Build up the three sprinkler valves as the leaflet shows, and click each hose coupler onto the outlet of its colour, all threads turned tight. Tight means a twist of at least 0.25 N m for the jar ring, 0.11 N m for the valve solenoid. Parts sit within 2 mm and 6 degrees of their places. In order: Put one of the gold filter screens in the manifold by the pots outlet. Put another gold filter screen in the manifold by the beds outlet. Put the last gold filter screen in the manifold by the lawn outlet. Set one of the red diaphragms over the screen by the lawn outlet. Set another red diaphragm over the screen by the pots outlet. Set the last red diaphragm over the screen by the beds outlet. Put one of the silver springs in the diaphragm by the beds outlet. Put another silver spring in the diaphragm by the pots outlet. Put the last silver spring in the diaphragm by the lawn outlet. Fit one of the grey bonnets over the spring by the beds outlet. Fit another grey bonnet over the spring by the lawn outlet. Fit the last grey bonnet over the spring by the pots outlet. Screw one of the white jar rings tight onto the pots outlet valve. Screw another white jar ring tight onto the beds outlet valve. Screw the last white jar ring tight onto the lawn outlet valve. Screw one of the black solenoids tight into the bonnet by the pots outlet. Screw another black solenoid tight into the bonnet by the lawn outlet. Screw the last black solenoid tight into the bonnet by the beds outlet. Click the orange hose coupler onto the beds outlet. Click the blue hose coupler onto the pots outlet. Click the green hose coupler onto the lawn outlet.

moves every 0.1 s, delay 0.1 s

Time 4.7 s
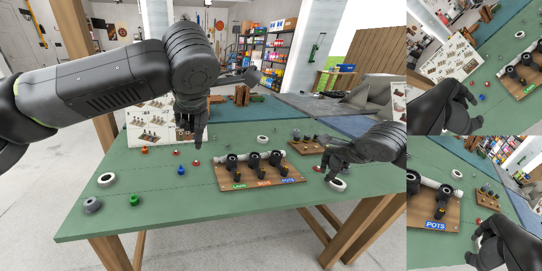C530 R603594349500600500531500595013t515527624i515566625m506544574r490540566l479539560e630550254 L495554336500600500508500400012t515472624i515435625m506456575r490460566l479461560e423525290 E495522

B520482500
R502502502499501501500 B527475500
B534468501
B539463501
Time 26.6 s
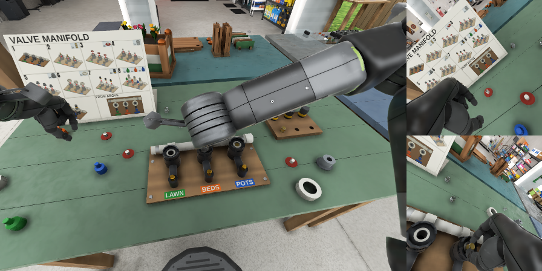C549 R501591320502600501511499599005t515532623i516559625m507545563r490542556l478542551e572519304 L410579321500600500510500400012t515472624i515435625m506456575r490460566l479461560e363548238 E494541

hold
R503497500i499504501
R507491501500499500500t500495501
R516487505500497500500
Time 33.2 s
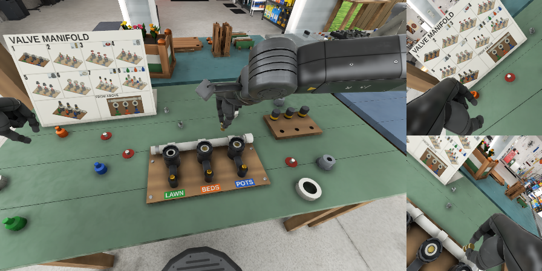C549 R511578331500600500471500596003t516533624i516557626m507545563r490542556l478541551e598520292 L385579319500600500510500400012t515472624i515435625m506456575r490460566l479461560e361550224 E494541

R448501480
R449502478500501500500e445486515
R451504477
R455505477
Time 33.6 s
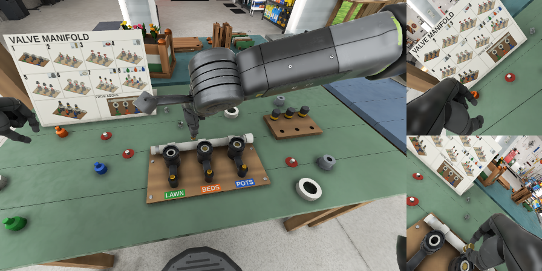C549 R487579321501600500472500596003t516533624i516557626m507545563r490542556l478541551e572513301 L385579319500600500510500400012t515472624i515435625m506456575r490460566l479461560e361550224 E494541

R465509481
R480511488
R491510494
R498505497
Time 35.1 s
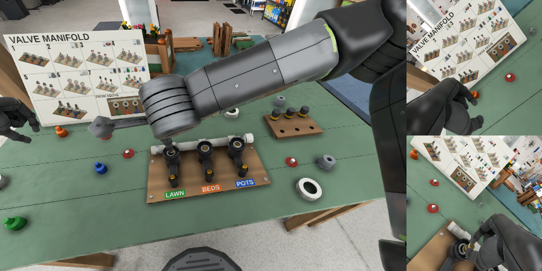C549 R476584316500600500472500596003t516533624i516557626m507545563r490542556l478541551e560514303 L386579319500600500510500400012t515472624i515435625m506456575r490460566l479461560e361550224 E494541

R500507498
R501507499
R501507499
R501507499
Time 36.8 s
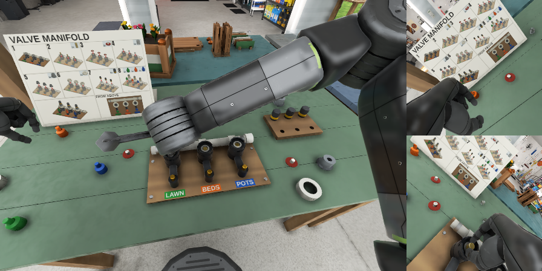C549 R476590316500600502472498596004t516533624i516559626m507545563r490541556l478541551e558517305 L386579319500600500510500400012t515472624i515435625m506456575r490460566l479461560e361550224 E494541

Rt500495500i499503499
Rt500495500i499503500
Rt500494501 L505500500
L512502500
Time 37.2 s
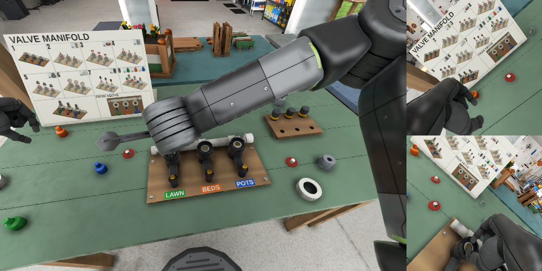C549 R476590316500600502472498596006t516532623i516561625m507545563r490542556l478541551e558517305 L386579319500600500510500400012t515472624i515435625m506456575r490460566l479461560e361550224 E494541

R504497499t500496501m499499511r500498510l501498509 L523506501
R510492499t500501500i501497499m500499510r500498509l501498508 L533509503
R523488498500499500500t500506499i501492497m500500505r500500504l500499503 L541512504
R537487498500498500500t500508498i501491497m500500497r500500497l500500498e539492491 L546514504e502497523
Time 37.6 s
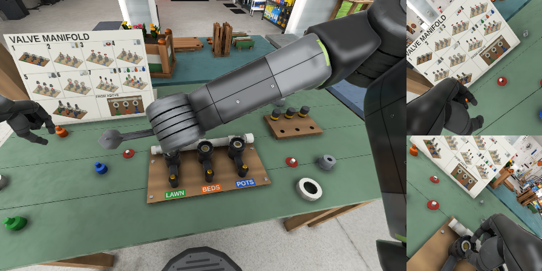C549 R480588316500600502471498596004t516532623i516558624m507543572r490540564l479539558e563516304 L398583321500600500510500400012t515472624i515435625m506456575r490460566l479461560e362550229 E494541

R549490498500497500500t500506499m500500497r500500497e552495487 L549516504e503497526
R555493499500497500500t499495502i498508502m500500502r500500502l500499502e559501483 L549515504e506498531
R557496499499497500500i498510503m500500502r500499503l500500504e563508479 L549517503
R557498500499496500500m500500502r500500502e564512473 L549516504
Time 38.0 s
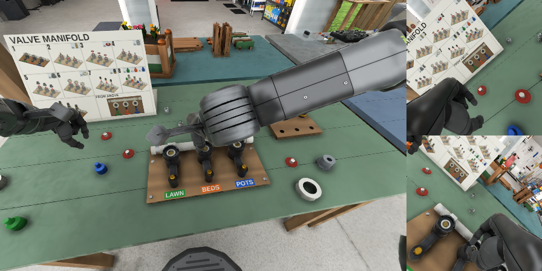C549 R498585315499600502468498595002t515534623i516558624m507543571r490540563l479539557e580515299 L415589322500600500510500400012t515472624i515435625m506456575r490460566l479461560e363549239 E494541

R558499500500496500500m500500502r500500502e565515466 L547516504
R559499500500496499500i500501500 L543515503
R558499500499496499500m500500502 L533513502
R558500500499496500500r500500501 L522512501
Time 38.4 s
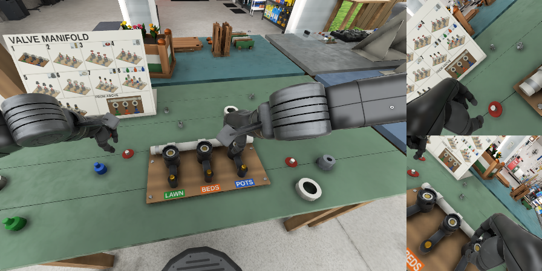C549 R524585315500600501462499592008t515530624i515563625m507543573r490540565l479539560e612524281 L434597324500600500510500400012t515472624i515435625m506456575r490460566l479461560e369551257 E494541

R558503500500496500500 L512509500
R558506500500497499500 L504504500
R556510501500497499500
R554515502499497499500 L499500499
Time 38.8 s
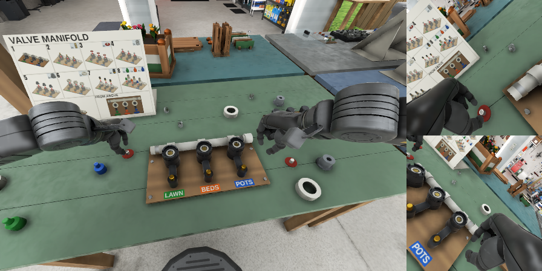C549 R545587316499600501458499591008t515530624i515563625m507543574r490540566l479539560e627537264 L437599325500600500510500400012t515472624i515435625m506456575r490460566l479461560e370552260 E494541

R551520502499497499500
R546522502500497499500
R537521502500497500500
R525518501
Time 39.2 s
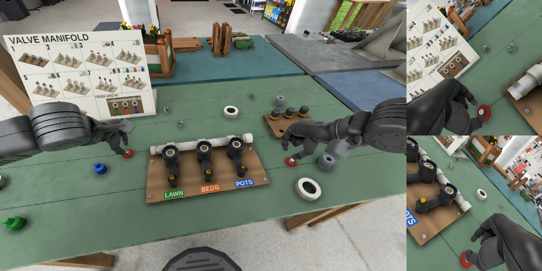C549 R565595317499600500454500589008t515530624i515563625m507543574r490540566l479539560e634551244 L437600324500600500510500400012t515472624i515435625m506456575r490460566l479461560e370552260 E494541

R512513500500499499500
R504506500 L499499500
hold
hold
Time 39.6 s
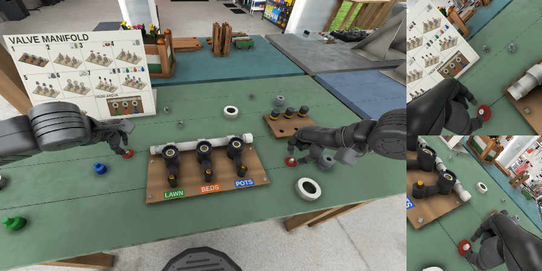C549 R570600317500600500453500588008t515530624i515563625m507543574r490540566l479539560e635555238 L437600324500600500510500400012t515472624i515435625m506456575r490460566l479461560e370552260 E494541

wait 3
R498498500 L498500500
hold
R498499499
hold
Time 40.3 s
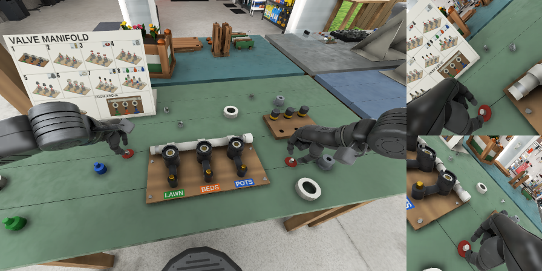C549 R570600317500600500453500588008t515530624i515563625m507543574r490540566l479539560e635555238 L437600325500600500510500400012t515472624i515435625m506456575r490460566l479461560e370552260 E494541

hold
hold
L501505500
L502511500501501500500
L501513500
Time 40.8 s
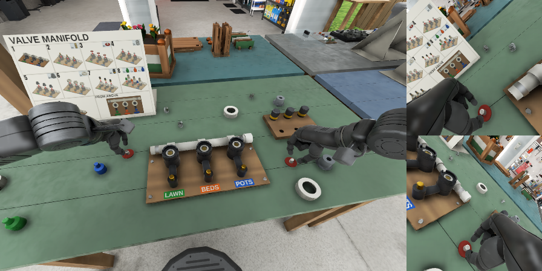C549 R570600317500600500453500588008t515530624i515563625m507543574r490540566l479539560e635555239 L437601325500600500510500400012t515472624i515435625m506456575r490460566l479461560e370553260 E494541

L500511499
L499507500
hold
hold
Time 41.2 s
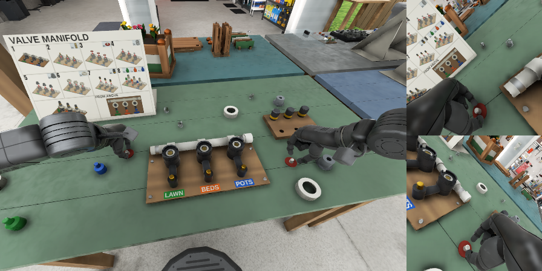C549 R570600317500600500453500588008t515530624i515563625m507543574r490540566l479539560e635555238 L437605325500600500509501400012t515472624i515435625m506456575r490460566l479461560e370555260 E494541

L500499499
hold
Lt500495500i500505500
hold
Li501505500
Lt500496500i501505500
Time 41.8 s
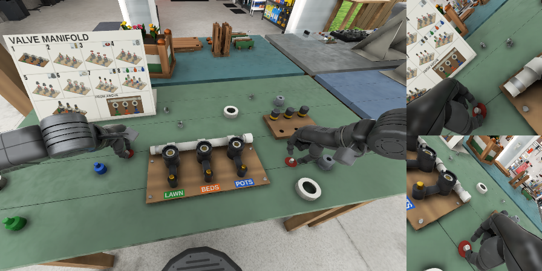C549 R570600317500600500453500588008t515530624i515563625m507543574r490540566l479539560e635555238 L437605325500600501509501400007t515469624i515438626m506457575r490460566l479461560e370555260 E494541

Li501505500
Lt500497500i500505500
Lt500499499i500503499m500500499
Lt501494498i501506497m500500498r500500498l500500498
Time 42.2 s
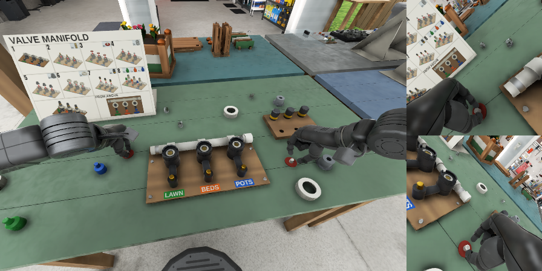C549 R570600317500600500453500588008t515530624i515563625m507543574r490540566l479539560e635555238 L437605325500600501509501400002t515466624i516442626m506457575r490460566l479461560e370555260 E494541

Lt501490497i502509496m500500497r500500497l500500497
Lm500500497
L500495499m500500497r500500497l501500497
L502486498m500500497r500500497
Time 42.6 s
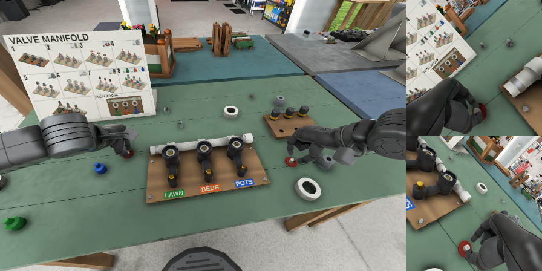C549 R570600317500600500453500588008t515530624i515563625m507543574r490540566l479539560e635555238 L437605325500600500509500400000t516465624i517443625m506456571r490460563l479461557e370555260 E494541

L508475494m500500497l501499498
R500499500 L516466489m500500497r500500497l500500498e506483510
L525463485
L535463483499500500500m500500497r500500497l500500498
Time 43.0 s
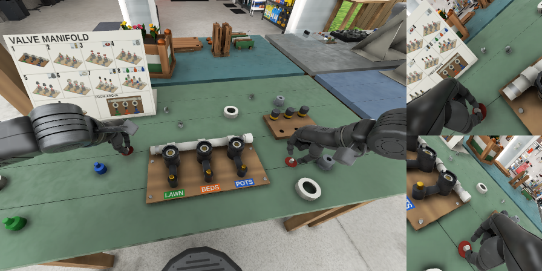C549 R570600317500600500453500588008t515530624i515563625m507543574r490540566l479539560e635555238 L441597322500600501509501400001t515465624i517443625m506456568r491460560l479460555e371551262 E494541

L543470484
L550478487m500500497r499499498l500499498e536482542
L551487492e543483542
L550493497e544488539
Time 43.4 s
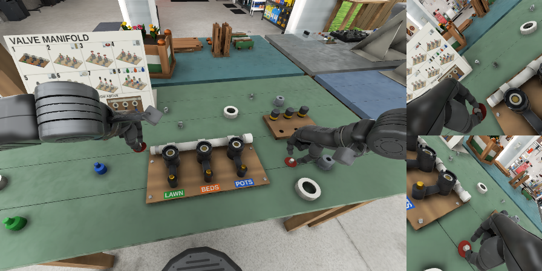C549 R570600317500600500453500588008t515530624i515563625m507543574r490540566l479539560e635555239 L460584316500600500509500400001t515465624i517443625m506456565r490459557l479460552e386542280 E494541

L540500500m500499498r500499499l500499499e539495530
L525507501500499499500e525501518
L511509500
L503505499500500499500r500498499l500499500
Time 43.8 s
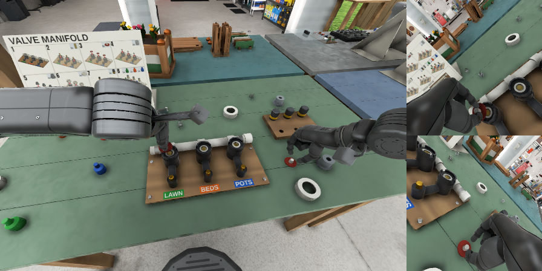C549 R569600317500600500453500588008t515530624i515563625m507543574r490540566l479539560e634555239 L474585316500600500510500400001t515465624i517443625m506455563r490458556l478459551e397541288 E494541

L500501499
hold
hold
R500504499t500498500i500502500 L499502500500500501500
